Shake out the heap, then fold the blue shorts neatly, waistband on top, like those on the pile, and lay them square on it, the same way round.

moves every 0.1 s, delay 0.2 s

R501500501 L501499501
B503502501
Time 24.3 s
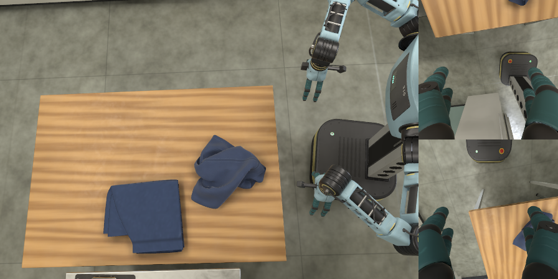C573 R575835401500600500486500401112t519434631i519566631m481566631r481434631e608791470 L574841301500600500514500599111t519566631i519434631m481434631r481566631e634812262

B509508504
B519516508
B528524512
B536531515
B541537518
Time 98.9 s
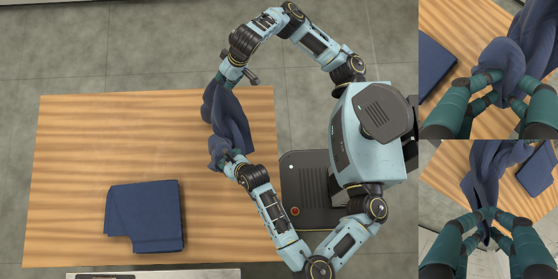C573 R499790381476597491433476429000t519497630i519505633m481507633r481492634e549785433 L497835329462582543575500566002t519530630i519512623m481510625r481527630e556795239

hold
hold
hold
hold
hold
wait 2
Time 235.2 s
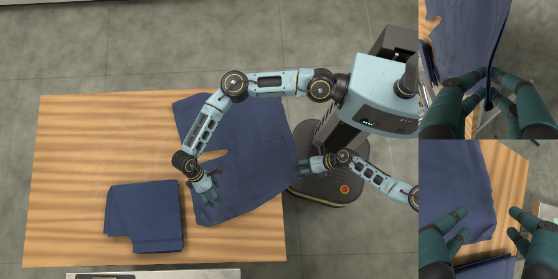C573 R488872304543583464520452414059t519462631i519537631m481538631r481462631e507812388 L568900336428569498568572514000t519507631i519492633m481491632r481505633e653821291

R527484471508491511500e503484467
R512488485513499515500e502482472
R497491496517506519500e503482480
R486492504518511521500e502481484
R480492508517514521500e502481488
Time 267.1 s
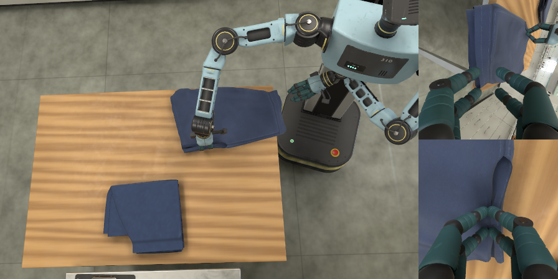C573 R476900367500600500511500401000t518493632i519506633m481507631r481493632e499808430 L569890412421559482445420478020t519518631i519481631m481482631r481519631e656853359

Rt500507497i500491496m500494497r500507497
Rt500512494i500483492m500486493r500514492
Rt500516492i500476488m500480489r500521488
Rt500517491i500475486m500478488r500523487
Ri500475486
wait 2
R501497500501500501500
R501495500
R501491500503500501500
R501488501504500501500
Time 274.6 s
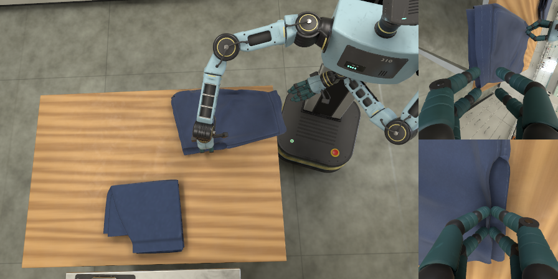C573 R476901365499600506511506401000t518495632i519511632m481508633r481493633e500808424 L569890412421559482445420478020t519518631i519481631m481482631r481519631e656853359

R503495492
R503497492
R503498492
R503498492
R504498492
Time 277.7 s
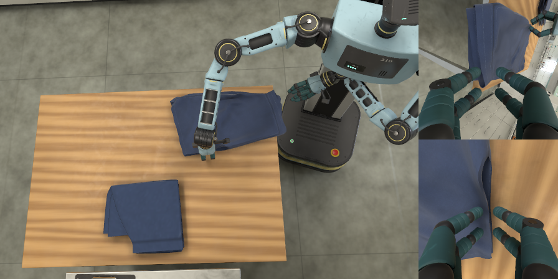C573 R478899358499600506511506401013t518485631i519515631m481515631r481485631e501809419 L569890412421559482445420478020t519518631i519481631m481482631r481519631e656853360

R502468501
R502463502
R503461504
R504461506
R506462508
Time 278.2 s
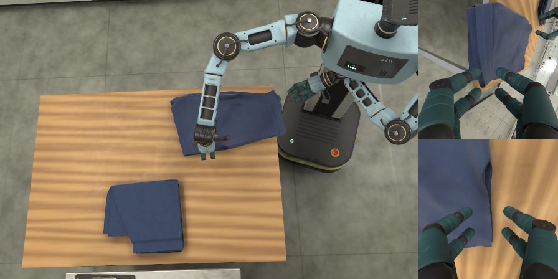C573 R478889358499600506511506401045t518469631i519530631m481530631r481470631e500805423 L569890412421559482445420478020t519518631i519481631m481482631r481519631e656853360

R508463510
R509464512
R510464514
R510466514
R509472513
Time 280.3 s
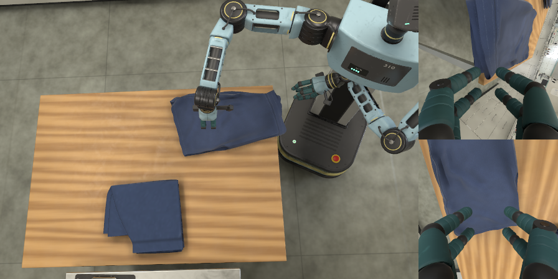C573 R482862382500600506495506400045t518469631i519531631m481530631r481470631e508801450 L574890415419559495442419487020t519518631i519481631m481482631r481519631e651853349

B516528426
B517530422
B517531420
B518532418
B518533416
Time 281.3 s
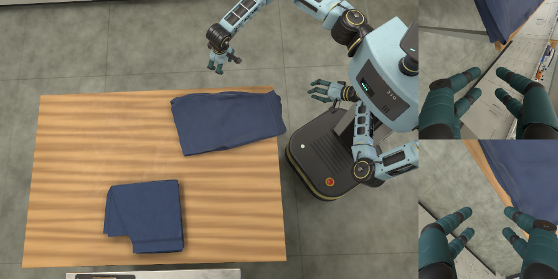C573 R496862440503600505442506419045t518469631i519531631m481530631r481470631e555801482 L591890417429559540444419521020t519518631i519481631m481482631r481519631e620853320

B516528427
B514527432
B513525437
B512522443
B511519450
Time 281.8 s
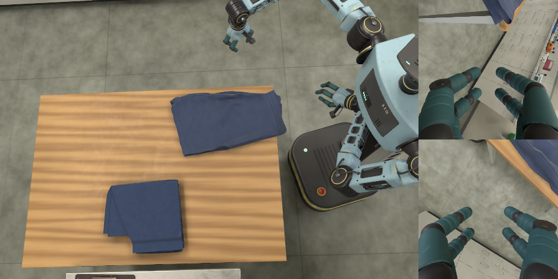C573 R514862462505600504421506438045t518469631i519531631m481530631r481470631e583801487 L599890414443559558452420535020t519518631i519481631m481482631r481519631e600853313

B509517457
B507514464
B505511472
B503508481
B502504490
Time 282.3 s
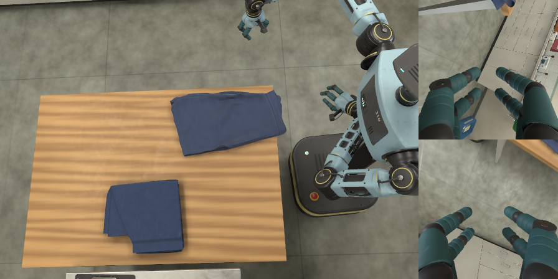C573 R529862474505600503412506453045t518469631i519531631m481530631r481470631e601801486 L604890412454559567459420543020t519518631i519481631m481482631r481519631e587853312

hold
hold
hold
hold
hold
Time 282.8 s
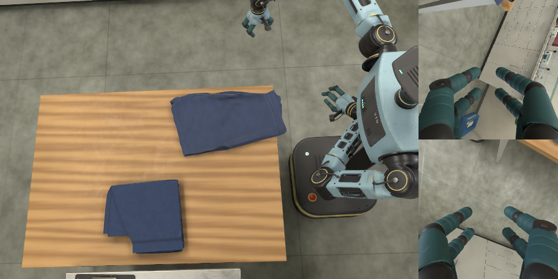C573 R532862476505600503410506457045t518469631i519531631m481530631r481470631e605801486 L605890411457559568461420545020t519518631i519481631m481482631r481519631e584853312

B497500500
B486499499
B470497498
B456495497
B448495497
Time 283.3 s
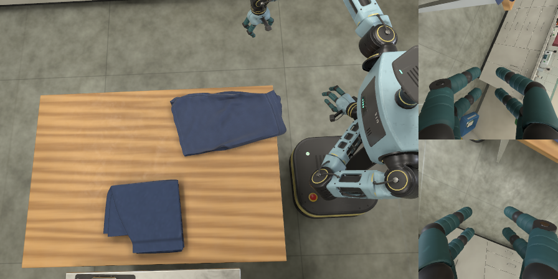C573 R534863476506600503410507457045t518469631i519531631m481530631r481470631e608801486 L606890411457559568461420545020t519518631i519481631m481482631r481519631e586853312

B447495497
B453495497
B465496498
B482498499
hold
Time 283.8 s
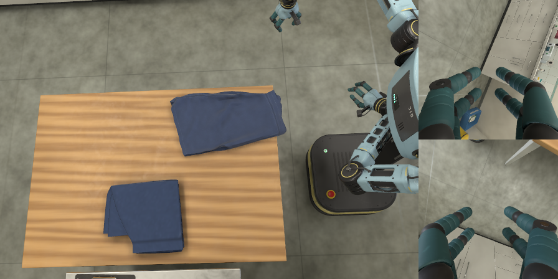C573 R563862481505600502410505458045t518469631i519531631m481530631r481470631e634801490 L634890415457559569462419545020t519518631i519481631m481482631r481519631e611853316

hold
hold
hold
hold
L494501498t500508500i500492500m500492500r500508500
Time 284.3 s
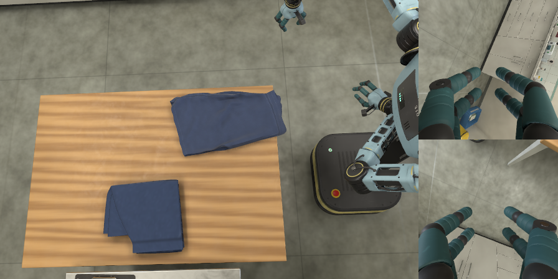C573 R565863482506600503410506458045t518469631i519531631m481530631r481470631e638801490 L637890416458559569461420545020t519518631i519481631m481482631r481519631e615853316

L481504496500499499500t500520500i500481500m500480500r500519500
L465507492499498499500i500482500r500518500
L456508489499497498500
R501499499 L451508484499496498500
L450507480499496498500t500501500
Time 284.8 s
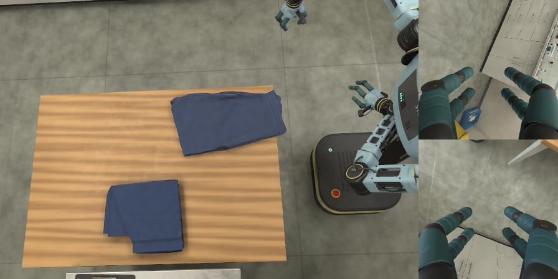C573 R566862482505600503410506458045t518469631i519531631m481530631r481470631e639801490 L632891415458559568461420545050t519534631i519468631m481467631r481532631e613852314

L451506476499496498500
L453504472498495498500
L457501467497492496500
L461498463496489494500
L466496459495486492500
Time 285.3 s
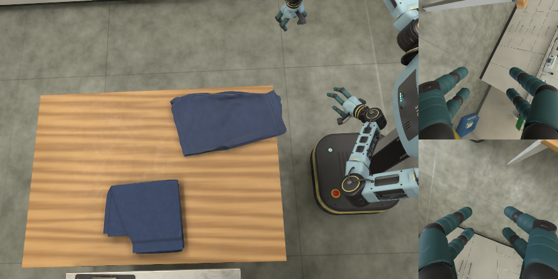C573 R566862482505600503410506458045t518469631i519531631m481530631r481470631e639801490 L611895408456562565456422545059t519538631i519463631m481462631r481537631e607845302

L469494456494485491500
L471493454494485492500
L473492452495486492500
L476491451495486492500
L479491449494485492500
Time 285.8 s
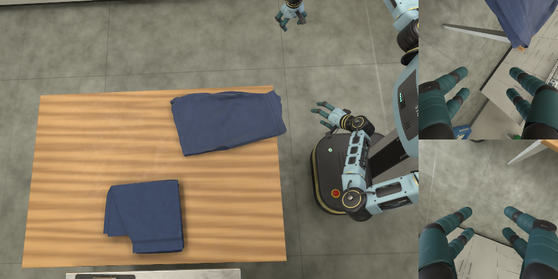C573 R566862482505600503410506458045t518469631i519531631m481530631r481470631e639801490 L596894393453571553441430541059t519538631i519462631m481462631r481538631e604838290

L482490450494485491500
L485489450494484491500
L487487451494484491500
L488485451493484491500
L489483452493484490500
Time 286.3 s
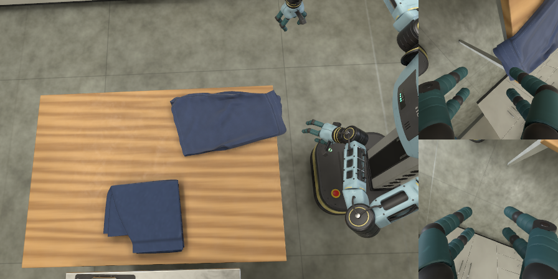C573 R566862482505600503410506458045t518469631i519531631m481530631r481470631e639801490 L585890370453581535424443531059t519538631i519462631m481462631r481538631e605830276

L490481452493484490500
L491479452493484490500
L492477452493484491500
L492476453493484491500
L493475454494485491500
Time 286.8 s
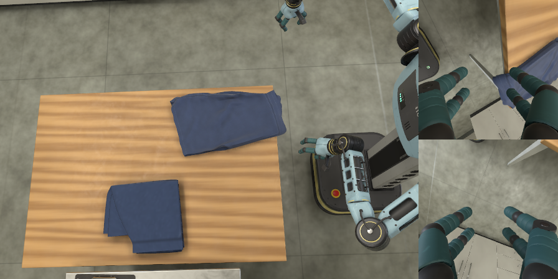C573 R566862482505600502410506458045t518469631i519531631m481530631r481470631e639801490 L579882349458589516412456516059t519538631i519462631m481462631r481538631e609822265

L495479462495487492500
L497484472496490494500
L498491484
L500496492498497498500
hold
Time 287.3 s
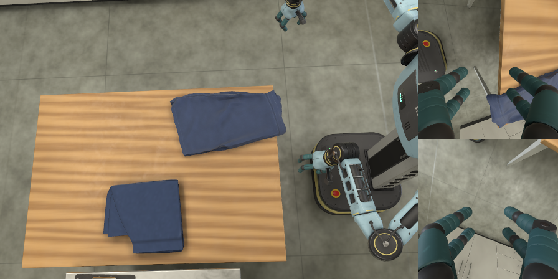C573 R566862482505600503410506458045t518469631i519531631m481530631r481470631e639801490 L575873332467594502406467501059t519538631i519462631m481462631r481538631e614814257

hold
hold
R501500498
R499503493498497502500
R495510482495493504500
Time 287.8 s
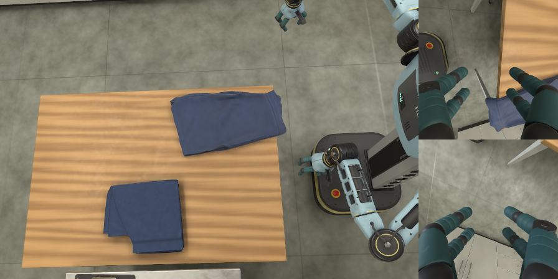C573 R566862482505600503410506458045t518469631i519531631m481530631r481470631e639801490 L575872330469595499405469499059t519538631i519462631m481462631r481538631e614814257

R491518469491488507500
R488526453487484510500
R487533437483480513500
R489536421478478517500
R493536407473477520500
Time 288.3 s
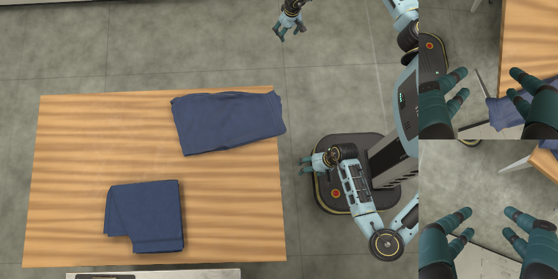C573 R562869471497600492417494445045t518469631i519531631m481530631r481470631e638802490 L575872330469595499405469499059t519538631i519462631m481462631r481538631e614814257

R500533396469479523500e496519497
R507526391466482526500e497523497
R515517391464488527500e500527497
R520506398464495528500
R523497410465504527500
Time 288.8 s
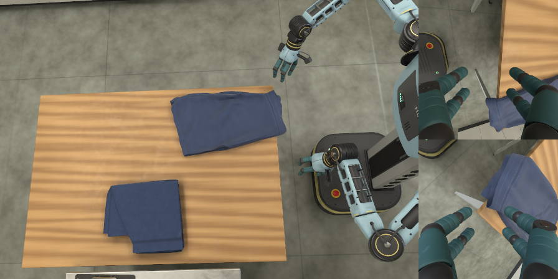C573 R558884429476584452445447435045t518469631i519531631m481530631r481469631e634808489 L575872330469595499405469499059t519538631i519462631m481462631r481538631e614814257

R524490427469512525500
R523488448474520521500e508528496
R523489466480526517500e511530496
R523493485487531512500e515531496
R524499501493533507500e516527496
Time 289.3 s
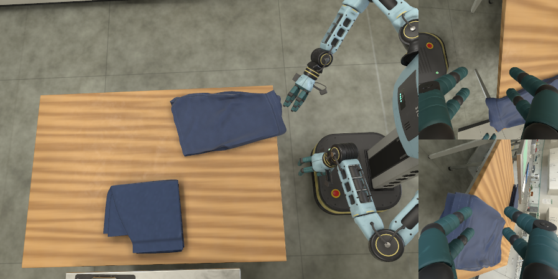C573 R564881395444542428469409471045t518469631i519531631m481530631r481469631e635818487 L575872330469595499405469499059t519538631i519462631m481462631r481538631e614813257

R525505513499532502500e516523496
R527509520503530498500e515520496
R527511523506527496500e514517497
R526511523508523495500e512514497
R522509520508517495500e510511497
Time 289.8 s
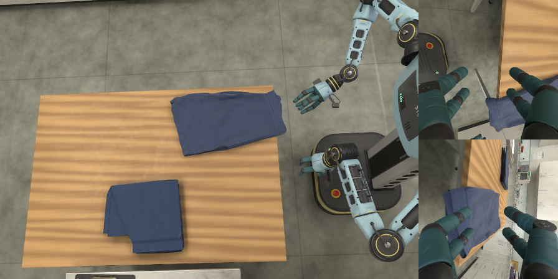C573 R574882398416534458467406491045t518469631i519531631m481530631r481469631e641828486 L575872330469595499405469499059t519538631i519462631m481462631r481538631e614813257

R517507514506512495500
R511504508
hold
hold
hold
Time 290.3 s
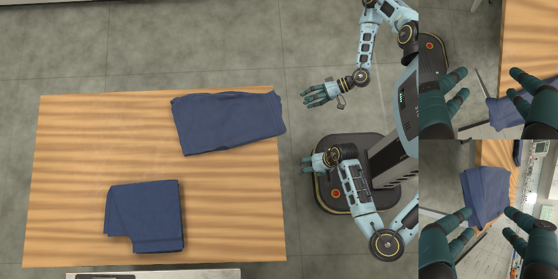C573 R581885404412542478459409491045t518469631i519531631m481530631r481469631e645832485 L575872330469595499405469499059t519538631i519462631m481462631r481538631e614814257

hold
hold
R501500500
R501500501
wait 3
R501503502500500501500t500494500i500506500m500506500r500494500 L502504506500501503500t500506500i500494500m500494500r500506500
R501506504t500488500i500512500m500513500r500488500 L504511514501501507500t500517500i500482500m500482500r500518500
R501510507499499502500 L506520524501501513500
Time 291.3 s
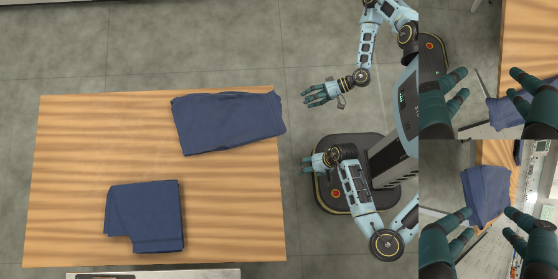C573 R581886405412542479459409491045t518469631i519531631m481530631r481469631e646832485 L575872330469595499405469499059t519538631i519462631m481462631r481538631e614814257

R500513509499498503500m500508500r500492500 L507526531502501517500
R500515510498497503500 L508529536502502519500
R499516510498497503500 L509529538502503520500
R498516510498498503500 L509529537502503521500
R497516509499498503500 L508528537503503521500e490531535
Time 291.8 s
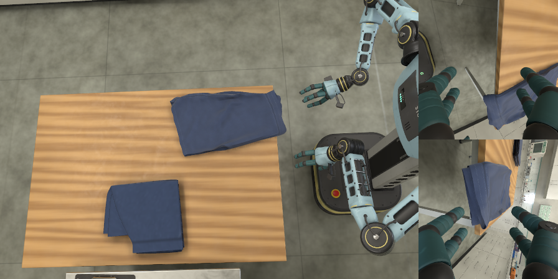C573 R581890408411539477462408491068t518458631i519542631m481543631r481458631e647832485 L577881339453588501412453499093t519555631i519445631m481445631r481555631e610821263

R497515509499498503500 L507527536503502521500e492530537
R496514508498497504500 L507527535503502521500
R495514508 L507526534503502521500
R494514507498497503500 L507525533503503521500
R493514507498498503500 L503524532503503520500
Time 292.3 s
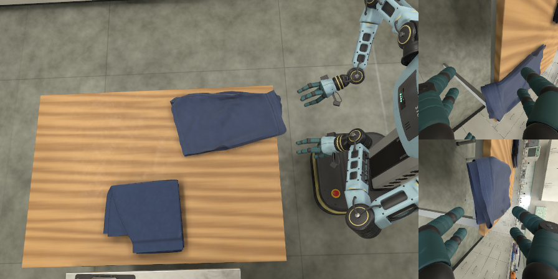C573 R580896412410534473467406492069t518457631i519542631m481543631r481457631e648832485 L579892355429571506429429500094t519555631i519445631m481444631r481555631e606834279

R491514506498498503500 L499524532502503520500
R488513506499498503500 L492523532502503520500
R485513506499497503500 L485522532502503521500
R483512506499497503500 L479521531503503521500
R481512506499498503500 L475520529502503520500
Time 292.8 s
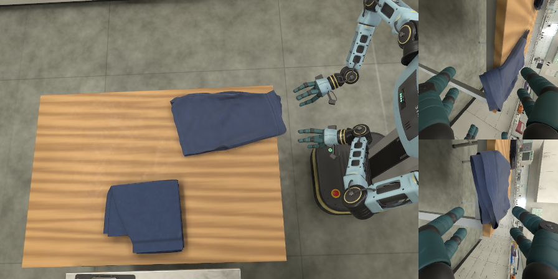C573 R576903415409529469472404494069t518457631i519542631m481543631r481457631e647835484 L579903369412546511453412499094t519555631i519445631m481444631r481555631e609846296

R484509504499498503500 L478516524502502516500
R488506503 L483511517501502511500
R493503501 L491505509501501506500
L496502503
R500500499500500500500
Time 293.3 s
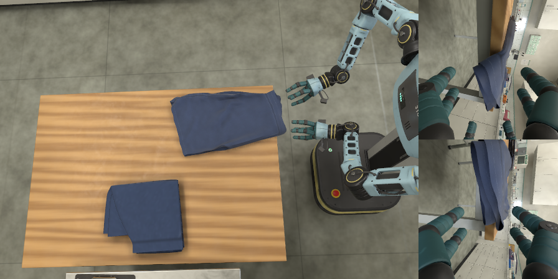C573 R569907418409524466476403494069t518457631i519542631m481543631r481457631e645838481 L570910381404521515478403496094t519555631i519445631m481444631r481555631e614853312

hold
hold
hold
R497499498 L495499500
R491499495 L489499501
R484499492 L481499503
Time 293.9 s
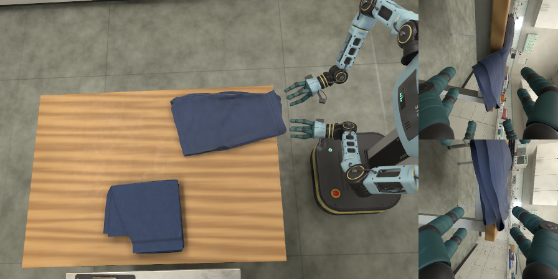C573 R568908418409524465476403494069t518457631i519542631m481543631r481457631e644838481 L569910382403519516480402496094t519555631i519445631m481444631r481555631e615853314

R479500490 L475500505
R476499489 L471500505
R475499488 L471500505
R480499490 L476499504
R486499492 L483499503
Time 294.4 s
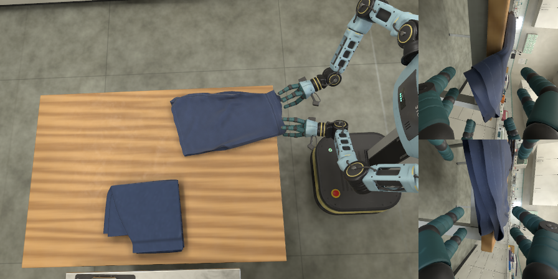C573 R560908415409524465476403495069t518457631i519542631m481543631r481457631e642841479 L559911385403519516480402496094t519555631i519445631m481444631r481555631e614852316

R493499496
L497499500
hold
R500499499
hold
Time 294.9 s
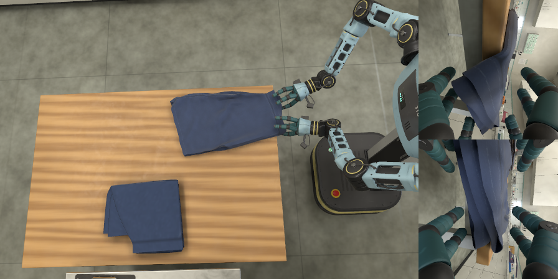C573 R555908413409524465476403494069t518457631i519542631m481543631r481457631e639843476 L554911386403519516480402496094t519555631i519445631m481444631r481555631e614851319

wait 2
R501498499t500506500i500494500m500494500r500506500 L502497500t500493500i500506500m500506500r500494500e497497501
R502497500t500512500i500488500m500488500r500512500 L503495500t500487500i500512500m500512500r500488500
R502496500t500512500i500488500m500488500r500512500 L504494500t500487500i500512500m500512500r500488500
R502496500t500511500i500488500m500488500r500512500 L504494499t500488500i500512500m500512500r500488500
R502496499t500504499i500493499m500493499r500507499 L505493499t500488500i500512500m500512500r500488500
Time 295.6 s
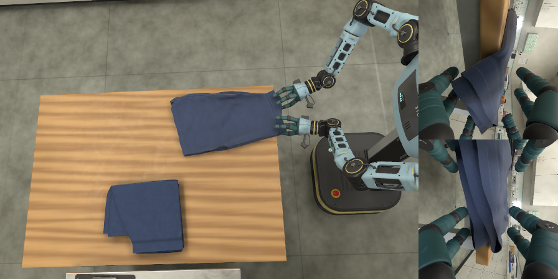C573 R555908413409524466476403494059t518463631i519538631m481538631r481462631e639843476 L554910386403519516480402496083t519549631i519449631m481449631r481551631e613850319

R502496499t500514496i500479494m500479494r500521494 L505493499t500488500i500512500m500512500r500488500
R502496499t500504500i500493499m500494499r500506499 L505493499t500489500i500512500m500512500r500488500
R502496500t500512497i500482494m500483495r500517495 L505494499t500495500i500511500m500511500r500490500
Rt500495502i500508503m500507503r500493503 L505494499t500496500i500505500m500505500r500495500
R502497500 L506494499t500499500i500501500m500501500r500499500
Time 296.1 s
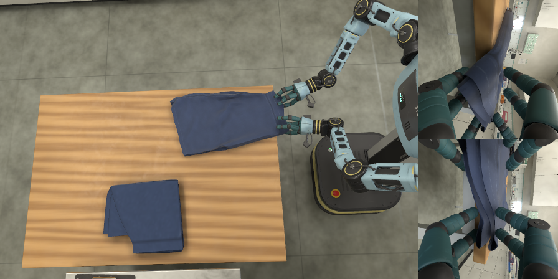C573 R555906413409524465476403494023t518479629i519518629m481519628r481481628e639842477 L556907386403519516480402496046t519530631i519467631m481466631r481533631e612850317

R502496499i500512503 L505494499t500494499i500507498m500507498r500492498
R502496499 L505494499t500499500i500501500m500501500r500499500
R501495499 L505494499t500496499i500508498m500508498r500492498
R501494499 L505493499t500502501i500499501m500500501r500501501
R501493499m500501500r500499500 L504493499
